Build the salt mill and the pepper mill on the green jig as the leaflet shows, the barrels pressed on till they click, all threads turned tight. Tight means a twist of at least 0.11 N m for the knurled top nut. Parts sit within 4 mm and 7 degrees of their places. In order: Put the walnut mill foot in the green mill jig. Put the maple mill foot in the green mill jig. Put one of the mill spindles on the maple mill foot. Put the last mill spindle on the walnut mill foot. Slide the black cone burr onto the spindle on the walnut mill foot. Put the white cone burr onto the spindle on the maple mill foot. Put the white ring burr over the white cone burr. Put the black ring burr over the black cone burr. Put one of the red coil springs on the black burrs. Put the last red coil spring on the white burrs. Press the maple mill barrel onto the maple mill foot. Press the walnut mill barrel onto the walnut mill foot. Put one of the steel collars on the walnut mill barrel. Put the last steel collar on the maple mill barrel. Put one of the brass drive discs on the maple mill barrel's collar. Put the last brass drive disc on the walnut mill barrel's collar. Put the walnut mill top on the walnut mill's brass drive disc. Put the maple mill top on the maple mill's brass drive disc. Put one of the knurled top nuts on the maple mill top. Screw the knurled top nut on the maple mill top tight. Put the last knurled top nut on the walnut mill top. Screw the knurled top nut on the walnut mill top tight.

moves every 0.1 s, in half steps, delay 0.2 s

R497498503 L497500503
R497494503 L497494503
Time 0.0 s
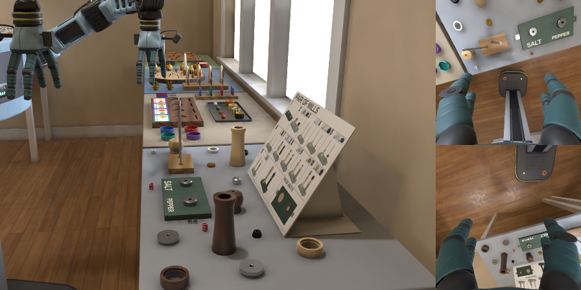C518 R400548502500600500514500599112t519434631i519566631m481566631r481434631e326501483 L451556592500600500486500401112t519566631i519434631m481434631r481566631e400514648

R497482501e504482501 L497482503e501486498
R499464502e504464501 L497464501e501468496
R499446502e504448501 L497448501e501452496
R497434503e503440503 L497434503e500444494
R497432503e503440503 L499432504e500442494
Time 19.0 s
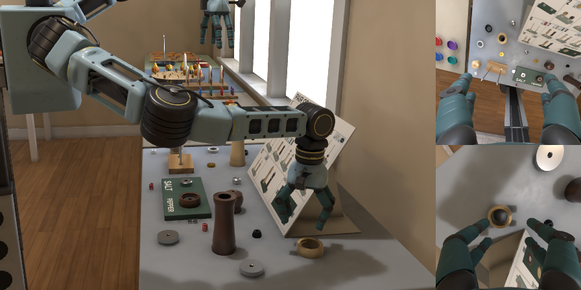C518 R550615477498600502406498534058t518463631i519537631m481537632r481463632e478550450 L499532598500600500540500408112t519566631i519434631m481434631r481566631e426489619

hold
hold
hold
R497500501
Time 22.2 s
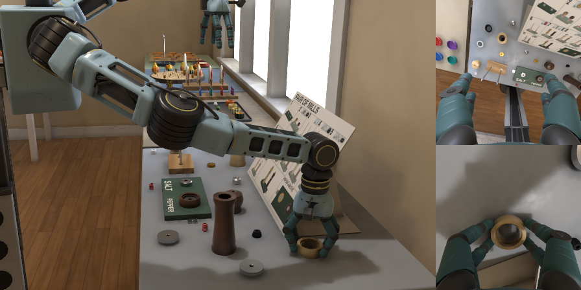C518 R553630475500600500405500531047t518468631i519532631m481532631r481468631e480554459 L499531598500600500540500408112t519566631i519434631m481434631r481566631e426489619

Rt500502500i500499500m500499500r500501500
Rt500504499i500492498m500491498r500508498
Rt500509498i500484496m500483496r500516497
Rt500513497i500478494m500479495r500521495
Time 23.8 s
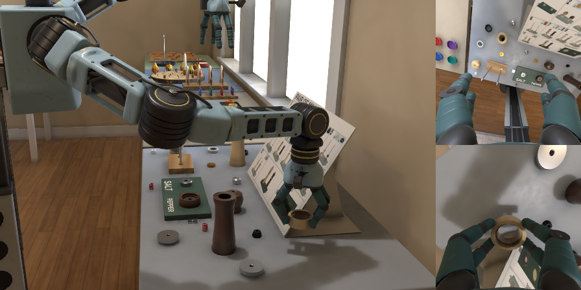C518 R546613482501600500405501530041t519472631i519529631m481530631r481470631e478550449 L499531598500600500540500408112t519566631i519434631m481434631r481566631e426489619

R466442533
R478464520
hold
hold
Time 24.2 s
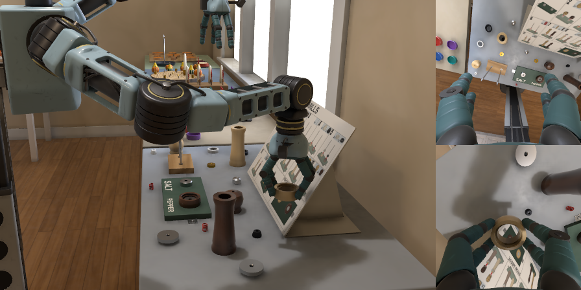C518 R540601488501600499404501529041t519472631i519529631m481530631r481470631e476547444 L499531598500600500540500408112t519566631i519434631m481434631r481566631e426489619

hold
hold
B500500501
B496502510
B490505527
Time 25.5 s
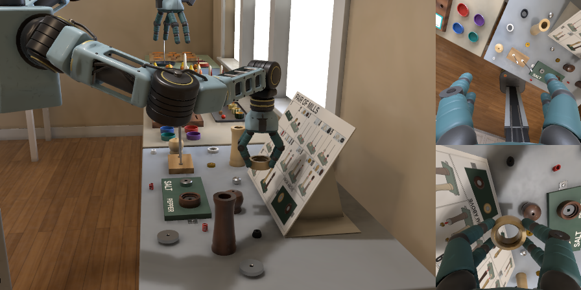C518 R528599529500600499400500504041t519472631i519529631m481530631r481470631e479546469 L461531625500600500562500421112t519566631i519434631m481434631r481566631e388489626

hold
hold
hold
hold
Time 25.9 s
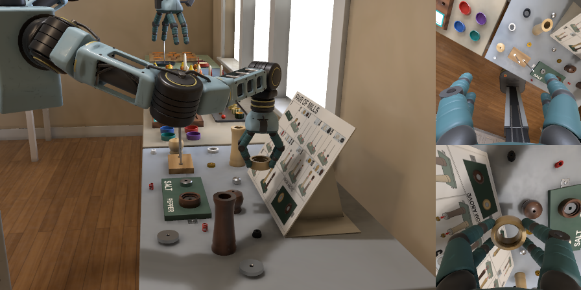C518 R529600530500600500400500503041t519472631i519529631m481530631r481470631e479546471 L462532625499600500562500422112t519566631i519434631m481434631r481566631e385489626

hold
hold
R497500501
R490500505
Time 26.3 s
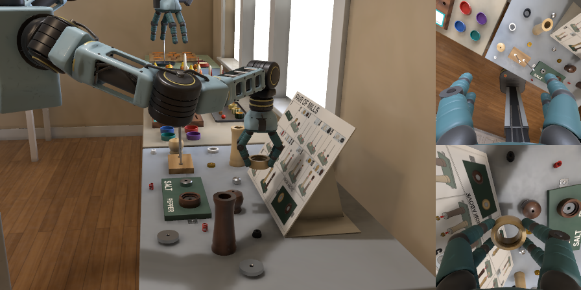C518 R528599530500600500400500503041t519472631i519529631m481530631r481470631e479546471 L461531625500600500562500422112t519566631i519434631m481434631r481566631e385489627

R477504511
R453510526500498500500
R426520542
R405528556500496500500
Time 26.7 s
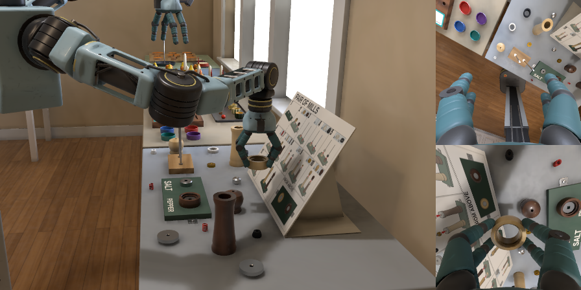C518 R526600531500600500400500503041t519472631i519529631m481530631r481470631e479546471 L461531625500600500562500422112t519566631i519434631m481434631r481566631e385489627

R389534565500496500500
R380536571
R378536572502496501500
R375536573502494501500
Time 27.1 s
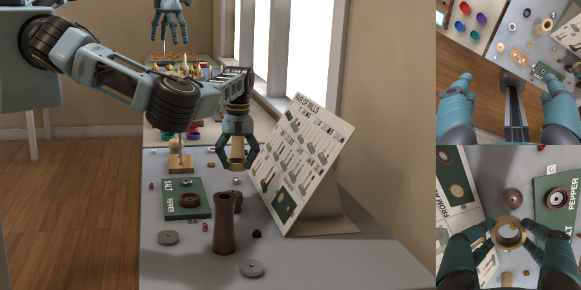C518 R512605540501600499400501501041t519472631i519529631m481530631r481470631e478549471 L461531625500600500562500422112t519566631i519434631m481434631r481566631e385489626

R378536572
R384540568501494503500
R394540563
R418544548
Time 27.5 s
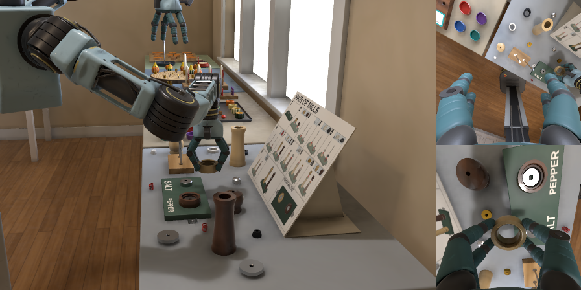C518 R492611552501600500400501499041t519472631i519529631m481530631r481470631e477555476 L461531625500600500562500422112t519566631i519434631m481434631r481566631e385489626

R442544533500498500500
R466536518
R485524507
R493514502
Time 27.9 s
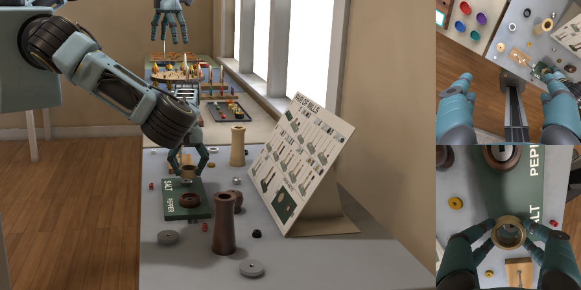C518 R479618559500600500400500497041t519472631i519529631m481530631r481470631e475561483 L461532625500600500562500422112t519566631i519434631m481434631r481566631e385489626

hold
hold
hold
R498498499
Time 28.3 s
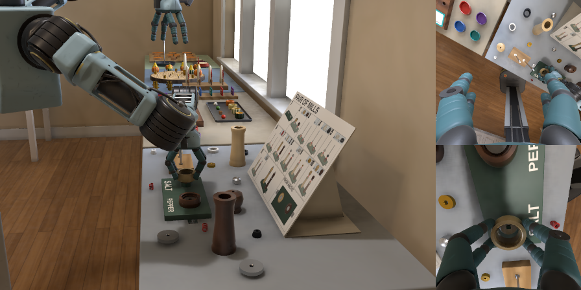C518 R478621560500600500400500497041t519472631i519529631m481530631r481470631e474563484 L461531625500600500562500422112t519566631i519434631m481434631r481566631e385489626

Ri501481495m501480495r501520495
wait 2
R501500498i501481495m501480495r501520495
Ri501481495m501480495r501520495
Ri501481495m501480495r501520495
R498498499i501481495m501480495r501520495
Ri501481495m501480495r501520495
Ri501481495m501480495r501520495
Ri501481495m501480495r501520495
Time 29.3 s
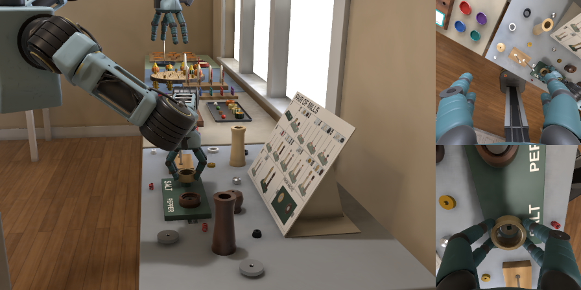C518 R478621560500600500400500497041t519472631i519529631m481530631r481470631e474563484 L461532625500600500562500422112t519566631i519434631m481434631r481566631e385489626

R498500499t499514496i501477493m501477493r501524493
R498506499i501476492m501476492r501525492
R498510499i501476492m501475492r501525492
R498510499i501476492m501475492r501524492
R498510499i501476492m501475492r501524492
R498510499i501476492m501476492r501525492
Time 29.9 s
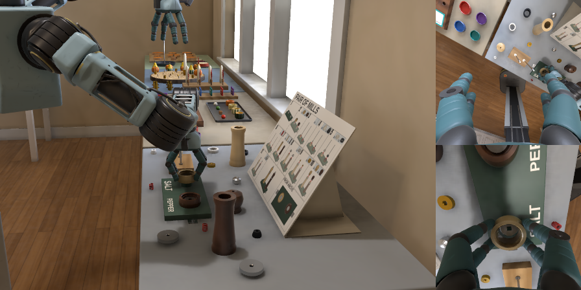C518 R479622560500600500400500497041t518472630i519529631m481529631r481471631e474563484 L461531625500600500562500422112t519566631i519434631m481434631r481566631e385489626

R496512499i501476493m501475493r501524493
R498514499i501476493m501475493r501524493
R497514501i501476493m501475493r501524493
R497512501i501476492m501475492r501524492
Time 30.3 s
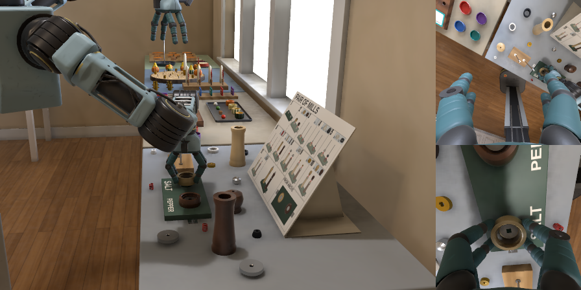C518 R478624560500600500400500497040t518472630i519528631m481529631r481471631e473564484 L461531625500600500562500422112t519566631i519434631m481434631r481566631e385489626

R498508499i501476492m501475492r501524492
Ri501476492m501475492r501524492
Ri501476493m501475493r501524493
Ri501476493m501476493r501525493
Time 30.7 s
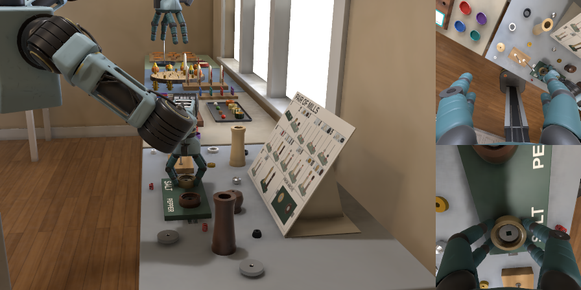C518 R478626560500600500400500497040t518472630i519528631m481529631r481471631e473564484 L461531625500600500562500422112t519566631i519434631m481434631r481566631e385489626

Ri501476493m501476493r501525493
Ri501476493m501475493r501525493
R498498499i501476493m501475493r501525493
Ri501476493m501475493r501525493
Ri501476492m501476492r501525492
Ri501476493m501475492r501525492
R498500499t500512497i501480494m501479494r501521494
Rt500505499i501491498m501491498r501509498
Rt500499500i500501500m500501500r500499500
Rt500497500i500503500m500503500r500497500
Rt500496500i500504500m500504500r500496500
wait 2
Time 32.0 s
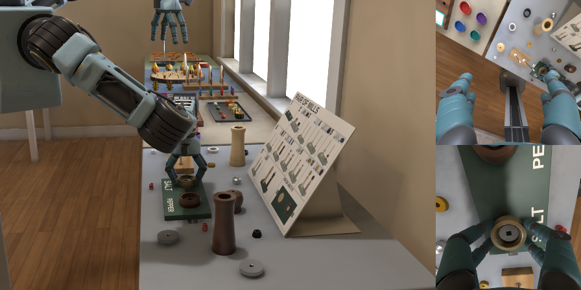C518 R478626560500600500400500497045t519470630i519531631m481532631r481468631e473564484 L461531625500600500562500422112t519566631i519434631m481434631r481566631e385489626

Rt500498500i500502500
Rm500501500
R498494499
R498488499
R500476500
R498466499
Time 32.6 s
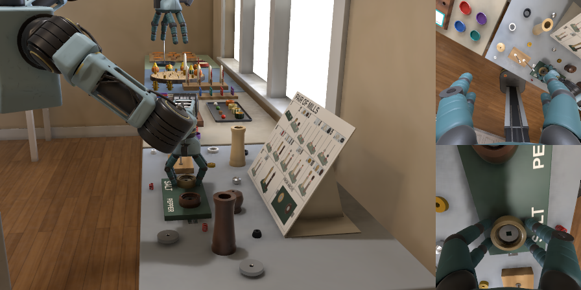C518 R478626560500600500400500497052t519466630i519534631m481534631r481466631e473564484 L461531625500600500562500422112t519566631i519434631m481434631r481566631e385489626

R497462501t500499501
R498468499
R498478499
hold
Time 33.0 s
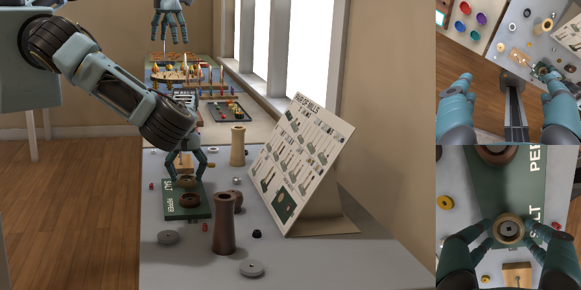C518 R478621560500600500400500497053t519465631i519534631m481534631r481466631e474563483 L461531625500600500562500422112t519566631i519434631m481434631r481566631e385489626

hold
hold
hold
R501492504t500510500i500491501m500491501r500509501 L489500502
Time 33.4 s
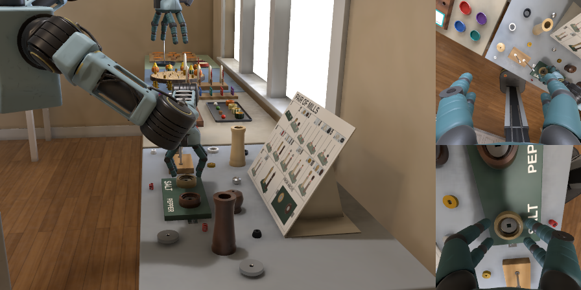C518 R478619560500600500400500497053t519465631i519534631m481534631r481466631e474562483 L461531625500600500562500422112t519566631i519434631m481434631r481566631e385489626

R505482510t500512500i500488501m500488501r500512501 L475504504
R514458522500498500500t500512500i500488500m500488500r500512500 L450510510
R524434534t500503499i500498499m500498499r500502499 L425516516
R531412545500496500500t500510497i500486496m500486496r500514496 L400522521
R537400553t500505500i500495500m500495500r500505500 L383526526
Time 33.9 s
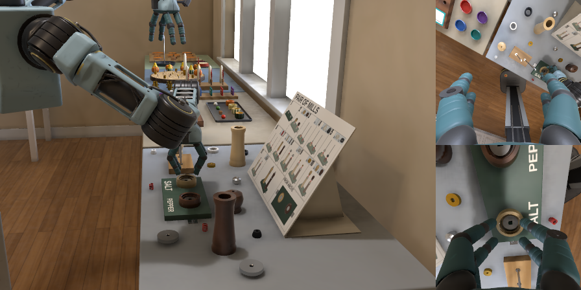C518 R480615562500600500400500496031t519477631i519524631m481524631r481476631e475561486 L457533626500600500562500422112t519566631i519434631m481434631r481566631e379489631

R540392556500496500500 L376530527
R539392560500496500500t500504499i500492498m500492498r500508498e522448571 L373530526
R530396567t500517493i500474488m500474488r500526488e522434577 L373530526
R518402576501496498500t500499501i500501501m500501501r500499501e518424582 L373530524
